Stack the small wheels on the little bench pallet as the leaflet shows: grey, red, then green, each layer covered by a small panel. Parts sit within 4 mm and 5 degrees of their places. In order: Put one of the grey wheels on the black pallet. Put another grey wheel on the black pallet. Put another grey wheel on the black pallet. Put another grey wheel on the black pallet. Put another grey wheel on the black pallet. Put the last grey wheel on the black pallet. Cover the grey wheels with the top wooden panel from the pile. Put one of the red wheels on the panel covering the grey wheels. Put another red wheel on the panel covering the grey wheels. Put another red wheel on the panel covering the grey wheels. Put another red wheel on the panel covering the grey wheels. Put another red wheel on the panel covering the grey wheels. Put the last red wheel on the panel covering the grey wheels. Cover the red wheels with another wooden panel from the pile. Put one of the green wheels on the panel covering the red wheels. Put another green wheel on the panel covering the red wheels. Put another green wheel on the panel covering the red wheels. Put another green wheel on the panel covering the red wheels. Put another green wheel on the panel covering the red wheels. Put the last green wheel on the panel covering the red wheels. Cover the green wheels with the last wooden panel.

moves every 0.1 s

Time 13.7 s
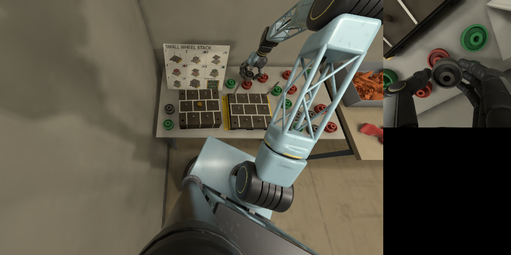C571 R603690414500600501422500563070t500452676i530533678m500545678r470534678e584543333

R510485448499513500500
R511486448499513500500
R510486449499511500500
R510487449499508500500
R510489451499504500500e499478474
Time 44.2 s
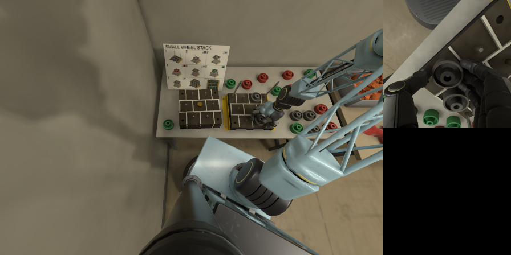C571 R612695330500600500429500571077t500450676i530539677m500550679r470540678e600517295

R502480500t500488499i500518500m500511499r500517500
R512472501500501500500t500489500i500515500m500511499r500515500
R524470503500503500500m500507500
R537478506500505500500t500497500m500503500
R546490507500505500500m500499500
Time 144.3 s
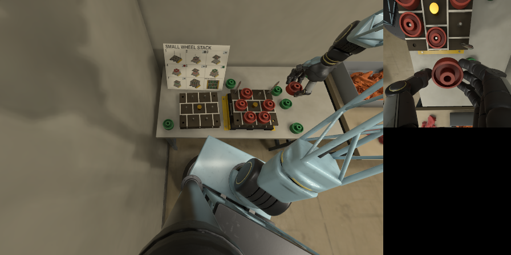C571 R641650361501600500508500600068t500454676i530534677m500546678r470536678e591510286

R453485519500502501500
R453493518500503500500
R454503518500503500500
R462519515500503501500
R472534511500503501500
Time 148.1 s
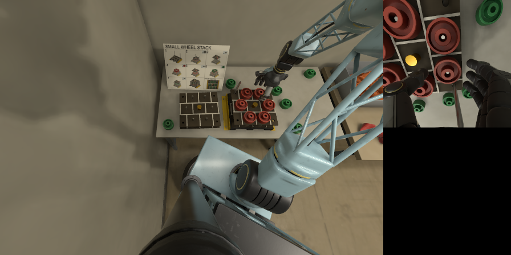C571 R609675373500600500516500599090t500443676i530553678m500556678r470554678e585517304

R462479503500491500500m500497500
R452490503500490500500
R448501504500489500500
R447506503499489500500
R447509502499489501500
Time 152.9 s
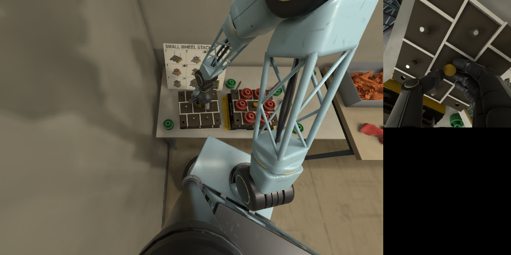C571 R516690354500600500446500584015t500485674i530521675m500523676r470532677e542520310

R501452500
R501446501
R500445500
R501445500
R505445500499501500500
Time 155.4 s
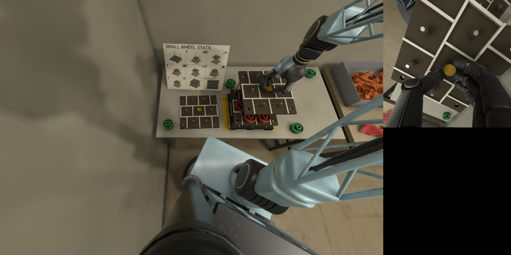C571 R605643352499600499449500586014t500485674i530521675m500523676r470532677e573501270

R499497500
hold
R500498500500501500500
R500502500497502499500e497502509
R499507500494503497500
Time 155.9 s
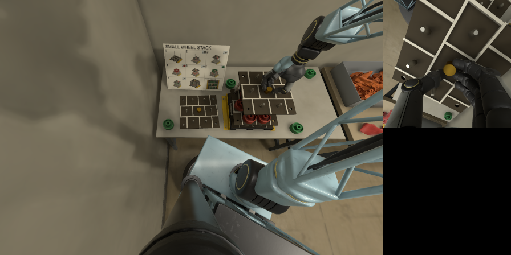C571 R605644352501600496451504587014t500485674i530521675m500523675r470532677e572501272

R498509501496503498500
R499509500
R500509498
R500511499
R500513500
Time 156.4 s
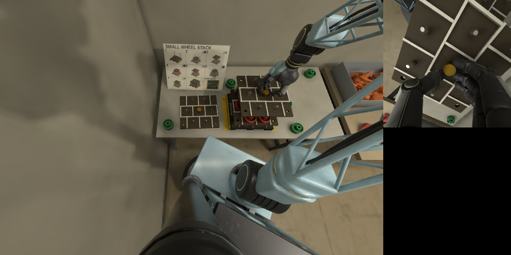C571 R605651352502600494453506588014t500485674i530521675m500523675r470532677e573503277

R500514500
R500521499
R500529499
R500533500
R500531500500500500500
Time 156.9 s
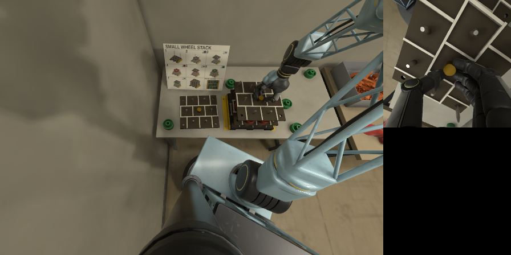C571 R605666352502600494453507588014t500485674i530521675m500522675r470532677e577507287

R499521499
R499510500
hold
R500499499
hold
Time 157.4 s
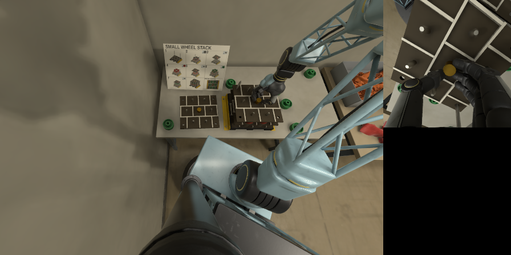C571 R604671352503600494453507588014t500485674i530521675m500522675r470532677e579510292

hold
Rt500490499i500506498m500507499
Rt500493497m500505498
Rt500493497m500505498
Rt500489499i500507499m500508500
R500502500t500484502i500511502m500508502
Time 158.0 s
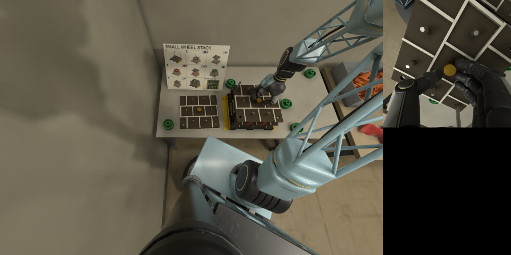C571 R604671352502600494453506588028t500477672i530527673m500529674r470532677e579509292

Rt500486504i500506503m500504503
Ri500501502
Ri500499502m500500502
Ri500500502m500501502
Ri500501502
Ri500502502
hold
R500499500t500498500i500503501m500502500r500505501
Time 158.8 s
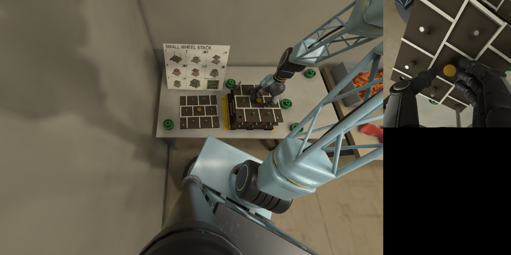C571 R604671352502600494453506588048t500463676i530535678m500535678r470532677e579510292

R500492500t500494500i500505500m500505500r500508501
R501484500t500491500i500508500m500509500r500511501
R502478499503500501500t500489500i500511500m500511500r500512500
R505475499506499502500t500488500i500512500m500512500r500512500
R519476496505496502500t500488500i500512500m500512500r500512500
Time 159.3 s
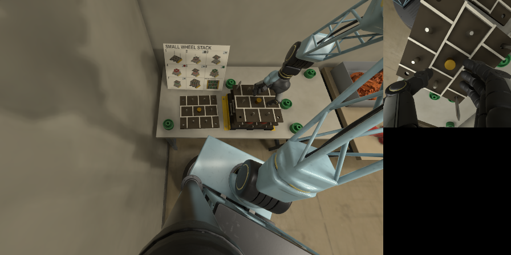C571 R605662352501600498452502588070t500453676i530546678m500546678r470546678e578506284

R536480494502492501500t500487500i500512500m500512500r500512500
R548490494500488501500t500488500i500511500m500511500r500511500
R553500494500485500500
R555506496500484500500
R556507499500484500500
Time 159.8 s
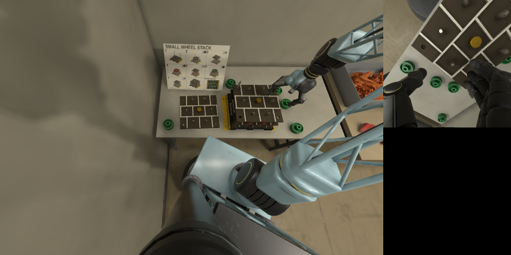C571 R630658349499600500433499574098t500439676i530560678m500560678r470560678e588507281

R555508505500484499500
R553509511500484499500
R550509519500485499500
R548511524500485499500
R544518527501484499500
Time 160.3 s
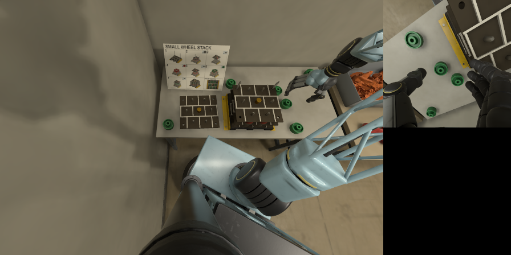C571 R658663357499600499414500551099t500438676i530560678m500560678r470560678e607517289

R538527526501484499500
R529539520501485499500
R519547514501485499500e527532522
R510550507501485499500
R503548504501486499500
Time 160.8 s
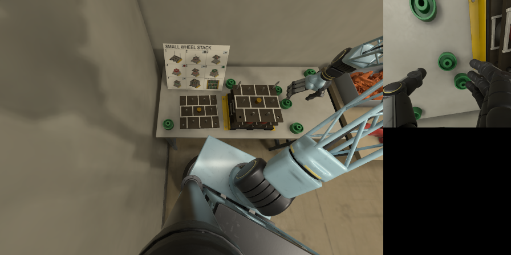C571 R673684366499600499403499524099t500438676i530560678m500560678r470560678e625535300

R500538501501489499500
R499526500501493499500
R498513500
hold
hold
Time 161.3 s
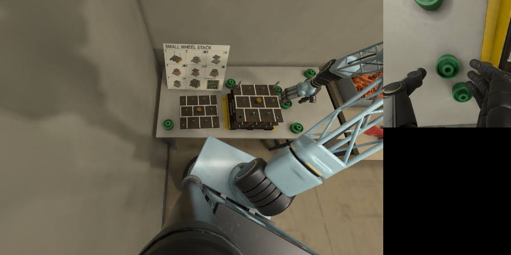C571 R673696367500600500401500512099t500438676i530560678m500560678r470560678e630541304

hold
R499514501500499500500t500506500i500497500m500497500r500496500
R499527502t500509500i500493500m500494500r500493500
R499528502t500512500i500490500m500490500r500490500
R500518501t500509500i500489500m500489500r500489500
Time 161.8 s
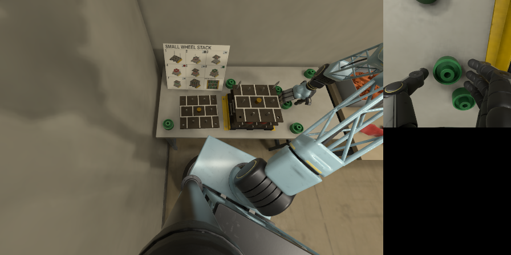C571 R672705367500600500401500511086t500445676i530554678m500555678r470554678e632547307

R500509499i500489500m500488500r500488500
R500505500t500506500i500488500m500488500r500488500
R500502500t500508500i500488500m500494500r500488500
Rt500511500i500488500m500501500r500488500
Rt500501500i500500499m500499500r500501500
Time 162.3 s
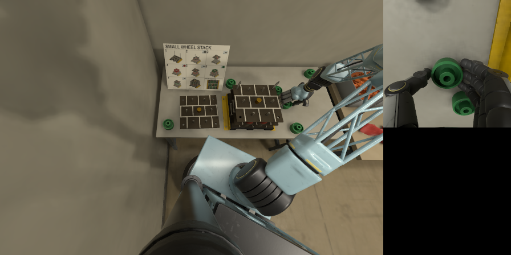C571 R673707367500600500401500511071t500453676i530537678m500547679r470538678e633548308

Rt500508499i500499499m500493499r500499499
Rt500516497i500496498m500487498r500494498
Rt500522495i500491498m500484497r500489497
Rr500490498
R499498500t500523495i500493499m500482497r500487498
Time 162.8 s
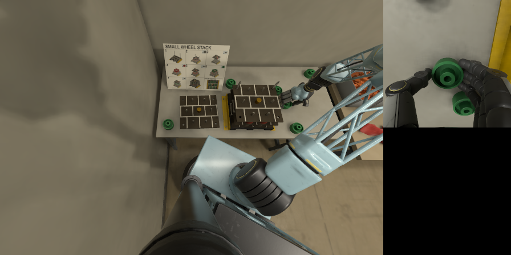C571 R673708367500600500401500512068t500455676i530534677m500546678r470538677e633549308

R499488500
R500476500r500488498
R501461500500496500500
R499449500500491500500
R496444498500488500500e484468477
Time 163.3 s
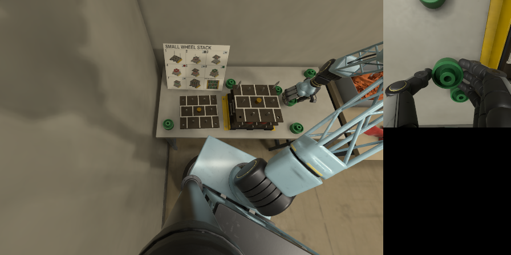C571 R672693367500600500400500505068t500455676i530534677m500546678r470537678e629540302

R491444495500486500500e482468475
R483448490500485500500e480467473
R475453485500485500500e477467471
R466462479500485501500e475468471
R459471476500485501500
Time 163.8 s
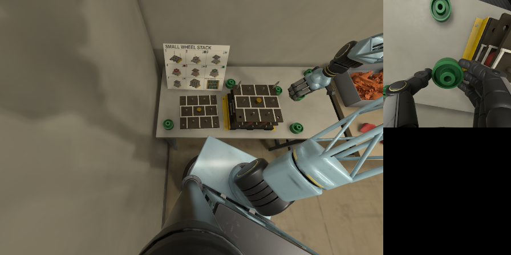C571 R661668361500600500403501478068t500455676i530534677m500546678r470537678e618522287

R456479473500485501500
R454485471500485500500
R453488471499485500500
R453488471499485501500
R453489472500485501500
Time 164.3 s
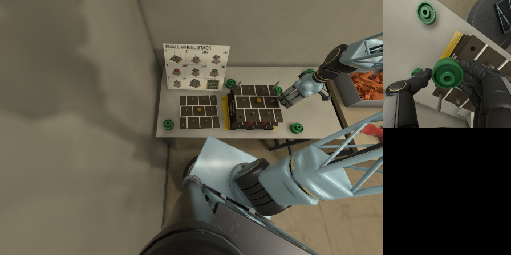C571 R637660345501600500413501451068t500455676i530534677m500546678r470537678e602509273

R453490471500486501500
R454491472499486501500
R458494475499487501500
R469499481499490501500
R480503487500493501500
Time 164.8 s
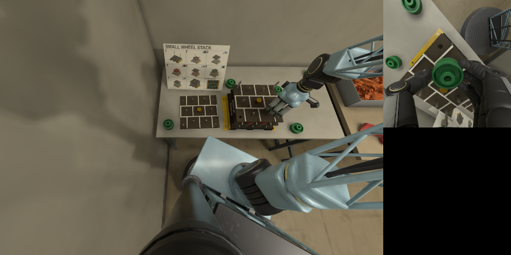C571 R614658332501600500427501431068t500455676i530534677m500546678r470537678e587501262

R491503494500496501500
R497500498
hold
hold
R501505500499500501500
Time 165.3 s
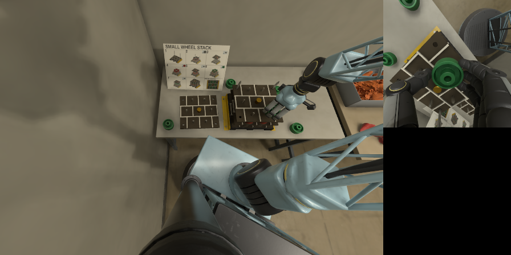C571 R612659330500600500430500429068t500455676i530534677m500546678r470537678e586501261

R502512500
R503516501499500501500
R501516500
R499515499
R500513500
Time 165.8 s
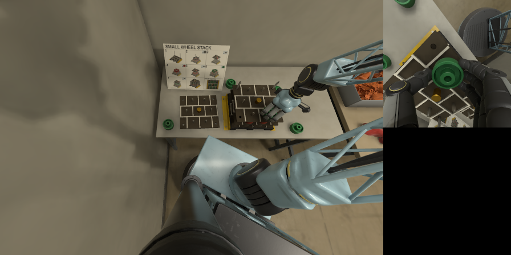C571 R612668330499600499430498429068t500455676i530534677m500546678r470537678e594504268

R500508499
R500504499
hold
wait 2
R500501500t500517497i500495499m500486499r500491499
Rt500506500i500498500m500495500r500497500
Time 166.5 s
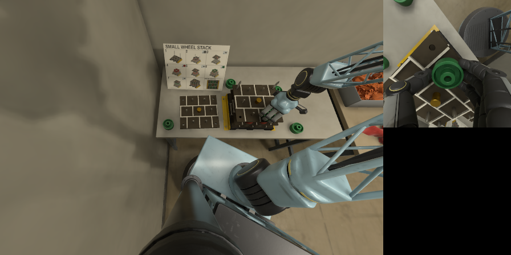C571 R613671330499600499430499429069t500455676i530534677m500547678r470538678e596506270

Rt500499500i500501500m500501500r500501500
hold
Rt500499500i500501500r500501500
Rt500499500i500501500m500501500
Rt500497500i500503500m500503500r500503500
R500499500t500493500i500510500m500507500r500509500
R500490500500500499500t500490500i500518501m500509500r500516500
R501479500501500499500t500489500i500518501m500510500r500515500
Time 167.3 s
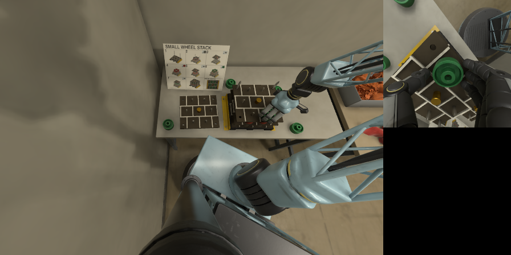C571 R612668330500600499430499429087t500446676i530548678m500556678r470550678e594505269

R507468499501503500500t500489500i500516501m500511500r500513500
R516464497500505500500m500507500
R530474496500508500500t500496500i500505500m500503500
R542489494500510500500
R550505493500511501500m500498500
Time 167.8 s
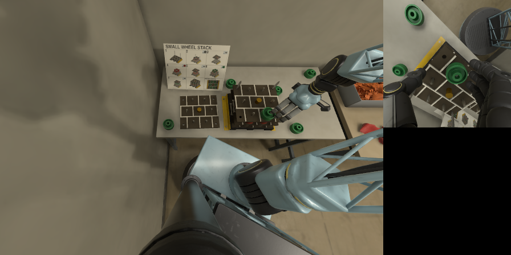C571 R627656328500600500421500439103t500438676i530560678m500564678r470560678e589501260

R550515492500511500500m500497500
R547521492500511499500
R546523493500511499500
R546524493500511499500
R547524493500510499500
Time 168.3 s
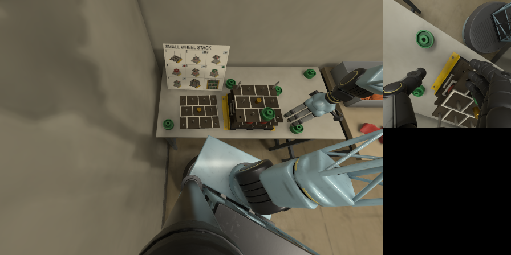C571 R652668324499600500410499456100t500438676i530560678m500561678r470560678e608509265

R545524493500511499500
R544526493500511499500
R542530494500511499500e531523514
R538534494500510499500
R530538496500510499500
